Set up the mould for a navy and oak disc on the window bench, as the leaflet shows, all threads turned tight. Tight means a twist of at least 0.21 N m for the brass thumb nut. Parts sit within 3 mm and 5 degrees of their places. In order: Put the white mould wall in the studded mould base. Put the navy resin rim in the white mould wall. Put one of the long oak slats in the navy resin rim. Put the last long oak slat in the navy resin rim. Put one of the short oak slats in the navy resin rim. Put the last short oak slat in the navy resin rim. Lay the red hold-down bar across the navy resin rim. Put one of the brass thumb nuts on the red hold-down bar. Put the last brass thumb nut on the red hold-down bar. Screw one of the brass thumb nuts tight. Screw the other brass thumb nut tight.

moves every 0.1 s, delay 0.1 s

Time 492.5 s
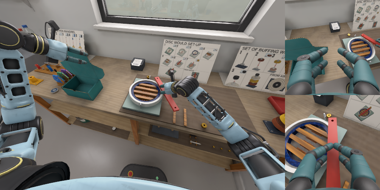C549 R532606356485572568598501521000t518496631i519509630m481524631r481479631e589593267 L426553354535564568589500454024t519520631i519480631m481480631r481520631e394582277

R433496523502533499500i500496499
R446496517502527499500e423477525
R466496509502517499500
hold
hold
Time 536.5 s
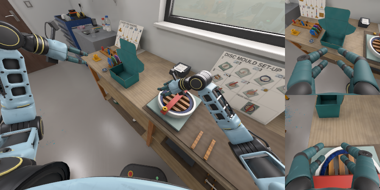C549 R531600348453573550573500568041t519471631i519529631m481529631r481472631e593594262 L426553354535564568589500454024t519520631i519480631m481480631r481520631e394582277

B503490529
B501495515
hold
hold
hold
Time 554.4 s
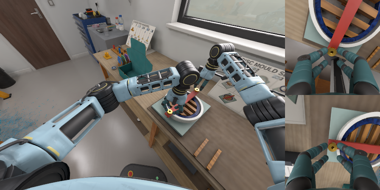C549 R590603357500600500430500428021t519481631i519519631m481519631r481481631e594561281 L537603315500600500588500452022t519519631i519481631m481480631r481519631e463565302

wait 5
R498499498 L498500500
hold
R498499498
L498499499
hold
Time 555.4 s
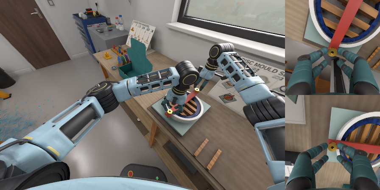C549 R589603357500600500430500428021t519481631i519519631m481519631r481481631e594561281 L536603315500600500588500452022t519519631i519481631m481480631r481519631e463565302

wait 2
R499504499500491500500t500501500i500499500m500499500r500501500 L498505499500495500500t500499500i500501500m500501500r500499500
R499509499500481500500 L498510499500490500500
R499513499500474500500 L498514499500487500500
R499513499500471500500 L498514499500486500500m500501500
R499512498500471500500 L499513499500486500500
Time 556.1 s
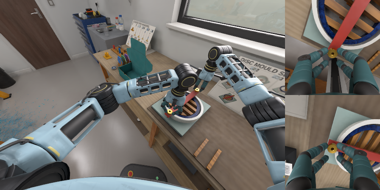C549 R590606357500600500446500416020t519482631i519518631m481518631r481482631e594561281 L536606315500600500592500461020t519518631i519482631m481481631r481519631e462566301

R498511498500471500500 L499512499500485500500
R498510498500470500500 L499510499500485500500
R499508499500472500500t500505500i500494500m500496500r500505500 L499507499500486500500t500495500i500505500m500505500r500494500
R499504499500479500500 L499504499501489500500
R499501499500492500500m500496500 L499502499501497500500t500495500i500505500m500505500
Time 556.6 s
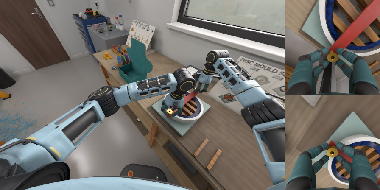C549 R590610357500600499485499401015t519484631i519516631m481517631r481484631e594563280 L536610315500600500598500481016t519516631i519484631m481483631r481516631e462570300

R498500498501519500500t500505500i500494500m500496500r500505500 L498500499500522500500t500495500i500505500m500505500r500494500e498495502
R499499498501547500500t500505500i500494500m500496500r500505500 L498500499500548500500t500495500i500505500m500505500r500494500
R499499498500567500500t500502500i500494500m500496500 L498499499500567500500t500495500i500505500m500505500r500494500
R499499499500576500500t500499500i500494500m500496500r500505500e496501502 L499499499500575499500t500495500i500505500m500505500r500494500
R499499499500578500500m500496500r500505500 L498499499500578500500t500495500i500501500m500506500r500500499
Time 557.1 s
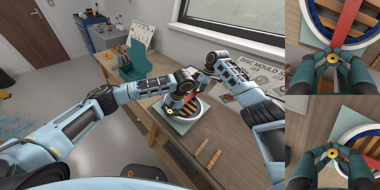C549 R589611357500600500442500418002t519490631i519508632m481512631r481490631e594564280 L536611315500600500577501437003t519509631i519490631m481490632r481510632e462568301

R499499498500578500500m500496500r500505500 L499500499500579500500t500498499i500503499m500504499r500495498
R499500498500579500500t500501499i500497498m500499499r500501499 L499500499500579500500t499495497i500509496m500509496r500489495e499490503
R499500498500579500500t500506498i500491495m500493497r500507496 L499500499499579500500t499491495i500516492m500514492r500483492
R499500498500579500500t500510496i500485492m500488494r500513493 L499499499499578500500t499490495i500517491m500516491r500482491
R499499498500579500500t500510496i500483491m500485493r500516492 L498499499500578500500e499490503
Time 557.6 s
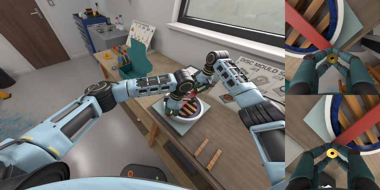C549 R589611357500600500401500516000t519490630i519505631m481509630r481493631e593566280 L536611315500600500477500403000t519506630i519492631m481494630r481507631e461564302

R499499498500579500500 L498499499500579500500
R499499498500579500500e495502503 L498498499500579500500
R499499498500579500500 L498498499500579500500
R499499498500579500500 L499498499500579500500
R499498498500579500500 L498499499500579500500
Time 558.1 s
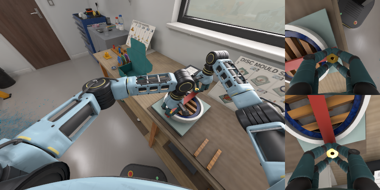C549 R589611357500600500471500596000t519492630i519505631m481507630r481495630e592568280 L536611315500600500403500478000t519505630i519493630m481494630r481506631e460561303

R499499498500578500500 L498499499500579500500
R499499498500578500500 L498498499500578500500e500493501
R499499498500579500500 L498498499500578500500
R499498498500579499500 L498498499500579500500
R499498498500579499500 L498499499500579500500
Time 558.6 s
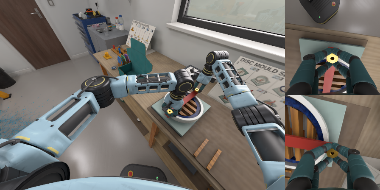C549 R589611357500600500573501568000t519492630i519504631m481507630r481495630e589570281 L536611315500600500437500578000t519505630i519493630m481494630r481506631e460559303

R498499498500579499500e494503502 L498499499500579500500e501494500
R498499498500579499500 L498498499501579500500
R498498498501579499500 L498498499501579500500
R498498498501579500500 L498498499501579500500
R498499498500579500500 L498499499500579500500
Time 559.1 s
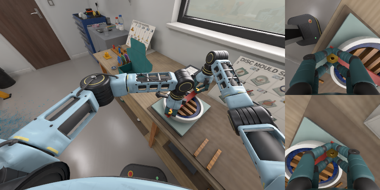C549 R589611357500600500593500464000t519492630i519504631m481507630r481494630e587572281 L536611315500600500543500590000t519505630i519493630m481494630r481506631e460557304

R498499498500575500500t500506497i500488494m500490495r500510495 L498499499500575500500i500515493e501496500
R498499499500554500500t500502499i500496498m500497498r500503498 L498498499500555500500t499498498i500509495m500507496r500491495
R499498499500531499500t500499500i500501500m500501500r500499500 L498498499500531500500t499506500i500498499m500496499r500503499
Rt500497500i500503500m500503500r500497500 Lt499512501i500490500m500489501r500511500
Rt500495500i500505500m500505500r500495500 Lt499512501i500488501m500487501r500512500
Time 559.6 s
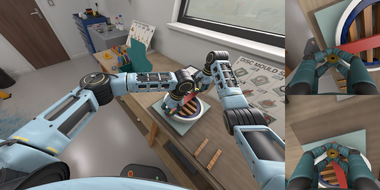C549 R589611357500600500538500408000t519491630i519506631m481508630r481493630e584574282 L536611315499600500595501532000t519508629i519492630m481493630r481508630e460556304

R499499498t500490500i500513499m500510500r500489500 Lt500511502i500488502m500487502r500512501
Rt500491501i500514499m500511501r500487500 Lt500506501i500495501m500492501r500506501
Rt500495501i500514499m500507501r500488500 L499500499t500501500m500498500r500501500
Ri500505500m500503501r500495501 Lt500499500i500501500m500501500r500499500
R499499499500487500500i500500501r500500501 L499500499500487500500t500498500
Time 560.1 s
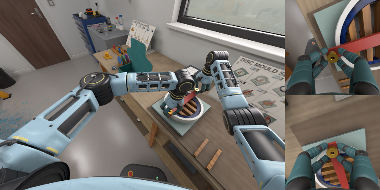C549 R590611357500600500537500407023t519481631i519521630m481519631r481480630e584574282 L536611315500600500595501530022t518520631i519481631m481480631r481519631e460556304

R499499499500464500500i500497501m500499500 L499499499500463500500
R499499499500443500500r500502500 L499499499500441500500e501500500
R498499499500430500500i500498500 L499499499501429500500
R498499499500425500500r500501500e507492499 L499500499501424500500
R499498498500424500500 L499499499500422500500
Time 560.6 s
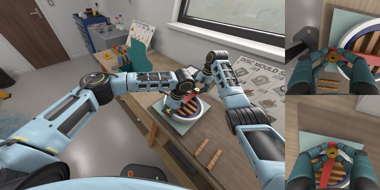C549 R589611357500600500584499446021t519482631i519519631m481518631r481481631e585573282 L536611315500600500559500581020t518518631i519482631m481482631r481518631e460555304

R499499498500424500500 L499500499500422500500
R499499498500424501500 L498499499500422500500
R499499499500424501500 L499500499500422500500
R499499499500424500500 L499499499500422500500
R500499498500424500500 L499500499500422500500e501504499
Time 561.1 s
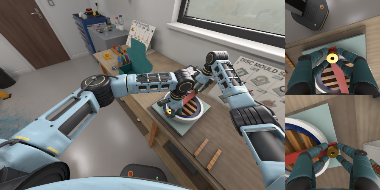C549 R589611357500600500587500549020t519482631i519518631m481518631r481482631e589571281 L536611315500600500454500589020t518518631i519482631m481482631r481518631e460558304

R499499498500424500500 L499499499500422500500
R499499499500424500500 L499500499500422500500
R499498499500424500500 L499499499500422500500
R499498499500423500500 L498499499500422500500
R499499498500423500500e504491501 L498499499501422500500e500506500
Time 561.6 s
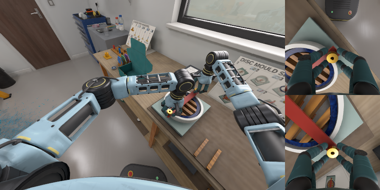C549 R589611357500600500498500600020t519482631i519518631m481518631r481482631e591569281 L536611315500600499400500498020t518518631i519482631m481482631r481518631e461560303

R499499498500424500500 L498500499501422500500
R499499499500424500500 L499500499501421500500
R499499499499424500500 L499499499500421499500e501506499
R499499499500424500500 L499500499500422499500
R499499499500424500500 L499499499500422500500
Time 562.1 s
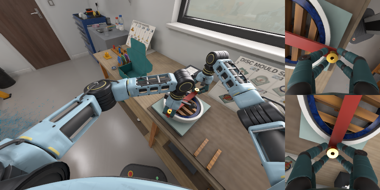C549 R589611357500600500410500545020t519482631i519518631m481518631r481482631e593566280 L536611315500600500457500410020t518518631i519482631m481482631r481518631e461563303

R499499498500423500500 L499499499500422500500
R499499498500423500500 L499499498500422500500
R499499498500424500500 L499500499501422500500e502508497
R498499499500424500500 L499500499501422500500
R498499499501424500500 L499500499500422500500
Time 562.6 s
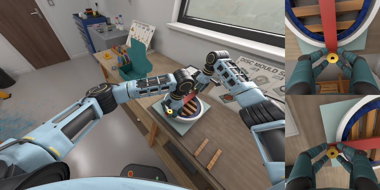C549 R589611357499600499419499442020t519482631i519518631m481518631r481482631e594565280 L536611315500600500562500421020t518518631i519482631m481482631r481518631e461567302

R499499499501436500500t500504500i500495500m500495500r500506500 L499499499500435500500t500495500i500505500m500505500r500495500
R499499498501458500500 L498500499500457500500
R499498498500493499500t499504500i500495500 L498499499501492500500t500495500i500506500m500505500
R499499498500530499500t499504500i500495500m500495500r500506500e498498502 L499500499501530500500t500495500i500506500m500505500r500495500e499493503
R499499499500558500500t500504500i500495500m500495500r500506500 L499499499500558500500t500495500i500506500m500505500r500495500
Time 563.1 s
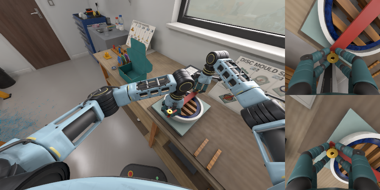C549 R589611357500600500468500405012t519486631i519514631m481514631r481487631e594564280 L536611315500600500596500473010t518513631i519487631m481486631r481514631e462570301

R499499499500572500500t500504500i500495500m500495500r500506500 L499500499500572500500t500495500i500506500m500505500
R499499498500577500500t500504500i500499500m500495500r500506500 L499499499500577500500t500495500i500506500m500505500r500495500
R499499498500578500500t500502500i500501500m500495500 L499499498500578500500t500499499i500502499m500502499r500498499
R499500498500579500500t500502499i500493497m500495498r500506497 L498499499500579500500t500495498i500508496m500508497r500492497e498490503
R499500498500579500500t500506497i500486494m500489494r500512493 L498500499500579500500t499492495i500514492m500513493r500487493
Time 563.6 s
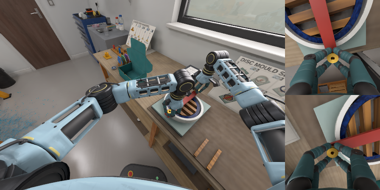C549 R589611357500600500403500477006t519490631i519512632m481509632r481492632e594565280 L536611315500600500529500404001t519508631i519491632m481490632r481511632e461566302

R499500498500579500500t500509495i500481491m500484491r500517490 L498499499500579500500t499490495i500517491m500516492r500484492
R499499498500579500500m500485492r500515492 L498499498500579500500
R499498498500579500500i500484493e496502502 L498498499500579500500e500490502
R499498498500579500500i500488494 L498498499500579500500
R499498498500579500500m500486493 L498498499500579500500
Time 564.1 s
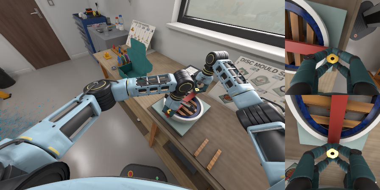C549 R589611357500600500437500578000t519492629i519506630m481507630r481495630e592567280 L536612315500600500426500433000t519506630i519493630m481494629r481507630e460563303

R499498498500579500500 L498498499500578500500
R499498498500579500500t499507498 L498498499500578500500
R499498498500579500500 L498498499500578500500e500493501
R499498498500579500500 L498498499500579500500
R499498498500579500500 L498498499500579500500
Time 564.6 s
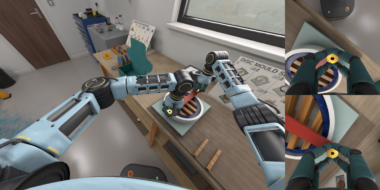C549 R589611357500600500542500591000t519492630i519506630m481507630r481495630e590569281 L536612315500600500407500536000t519505629i519493630m481494629r481507630e460560303

R499498498500578499500m500485492r500514493 L498498499500579500500
R498498498500578499500e494503502 L498498499501579500500e502493500
R498498498500578499500 L498498499501579500500
R499498498501579499500 L498498499501579500500
R499498498501579499500 L498498499500579500500
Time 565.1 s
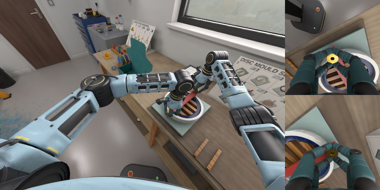C549 R589611356500600499600500502000t519493630i519506630m481507630r481495630e588571281 L536612315500600500492500600000t519505629i519493630m481494629r481507630e460558304

R499498498500579499500 L498498499500579500500e501495500
R499498498500579500500 L498498499500579500500
R499498498500579500500 L498498499501579500500
R499498498500566500500t500504499i500494498m500492497r500507497 L498498499501566499500t500495497i500512494m500509495r500489495
R499498498500543499500t500499500i500500499m500499500r500499500 L498498499500542499500t500502499i500503497m500501498r500498498
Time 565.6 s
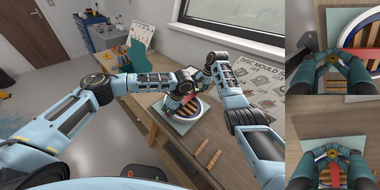C549 R589612356500600500546500411000t519492630i519506630m481507630r481495630e585574282 L536612315500600500586501551000t519506630i519493630m481495629r481507630e460556304

Rt500498500i500502500m500502500r500498500 L498498499500520500500t499510501i500492500m500491501r500507500
Rt500496500i500504500m500504500r500496500 L499498499500507500500t499512502i500489501m500488502r500510501
R499499499500502500500t500491500i500509500m500509500r500490500 Lt499512502i500487501m500486502r500511501
Rt500489501i500511501m500511500r500488500 Lt500509501i500492501m500488502
Ri500511501r500488500 Lt500502501m500495501r500503501
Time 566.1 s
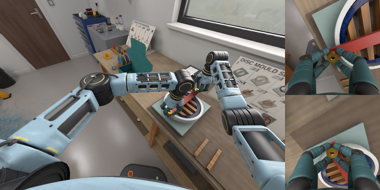C549 R590611357500600500520500402009t519486630i519512630m481512631r481488631e583575282 L536611315500600500597500526019t518518631i519483631m481483631r481517631e460556304

Rt500497501i500506501m500504501r500491500 Lt500499500i500500501m500500501
R498499498500496500500t500501500i500502500m500501500r500498500 L499500499500496500500i500501500m500502500r500499500
R498499498500475500500i500499500r500502500 L498500499500475500500i500501500e500499500
R498499498500451500500 L498500499500451500500
R499499499500433500500e509491499 L499499499500433500500
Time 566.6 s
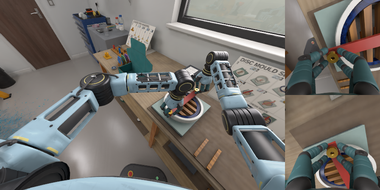C549 R589611357500600500533500406021t519482631i519519631m481518631r481480631e584575282 L536612315500600500592500539020t518519631i519482631m481481631r481518631e460556304

R499499499500425500500 L499499499500425500500
R500498499501423500500 L499499499500422500500e500503499
R500498498500422500500 L499499499500421500500
R499499498500422500500 L499499499500421500500
R499499498500422500500 L499500499500422500500e502502500
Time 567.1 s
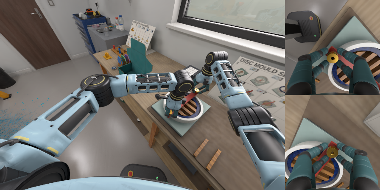C549 R590612357501600500599499483020t519482631i519518631m481518631r481482631e587572281 L536612315500600500511500599020t518518631i519482631m481481631r481518631e460558304

R498499499500421501500 L499500499500422500500
R499499499500421501500 L499500500500421500500
R499499499500422501500 L499499500500421500500
R499499499500422500500 L499499499500421500500
R499498499500422500500 L498499499500421500500
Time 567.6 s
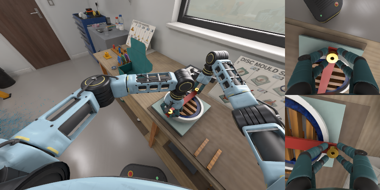C549 R589611357500600500559500581020t519482631i519518631m481518631r481482631e590570281 L536611315500600500415500553020t518518631i519482631m481481631r481518631e460558304

R499498498500422500500e504490500 L498499499500421500500e501505499
R499499498500422500500 L499499499500422500500
R499499498500421500500 L499499499500422500500
R499499499500421500500 L499500498500421500500
R499499499500421500500 L499500499500421500500e500507498
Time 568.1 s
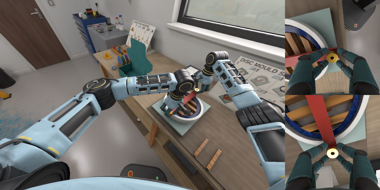C549 R589611357500600500453500588020t519482631i519518631m481518631r481482631e592568280 L536611315500600500415499447020t518518631i519482631m481481631r481518631e461561303

R499499499500422500500 L499500499501421500500
R499499499500422500500 L498500499501422500500
R499499498500422500500 L499499499501422500500
R499499498500422500500 L499499499500421499500e501508498
R499499498500422500500 L499499499500421500500
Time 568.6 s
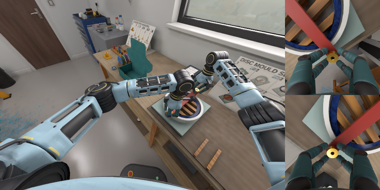C549 R589612357499600500400499497020t519482631i519518631m481518631r481482631e593566280 L536612315500600500510500401020t518518631i519482631m481481631r481518631e461565302

R499499499500422500500 L499499499500421500500
R498499499500421500500 L499500499501421500500
R499499499501425500500t500504500i500496500m500496500r500504500 L499500499501425500500t500495500i500505500m500505500r500495500e502508497
R499499498501445500500 L499500498501446500500
R499498498501473500500t500504500i500496500e501496502 L498499499500473500500t500495500i500505500m500505500
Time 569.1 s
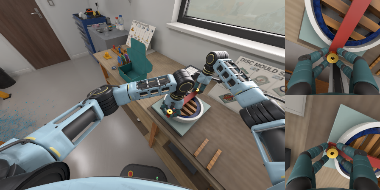C549 R589611357499600499456499410017t519484631i519517631m481517631r481483631e594564280 L536611315500600500593500464016t518516631i519484631m481483631r481516631e462568301

R499498499500512499500t500505500i500496500m500496500r500504500 L498499499500512500500t500495500i500505500m500505500r500495500
R499499499500545499500i500496500m500496500r500504500 L498499499500545500500t500495500i500505500m500505500r500495500
R498499499500567500500t500504500i500496500r500504500 L499500499500566500500t500495500i500505500m500505500
R498499498500576500500t500505500i500496500m500496500r500504500 L499499499500575500500t500494500i500505500m500505500r500495500
R499499498500578500500i500496500m500496500r500499500 L499500499500578500500t500494500i500505500m500506500r500500499e498490503
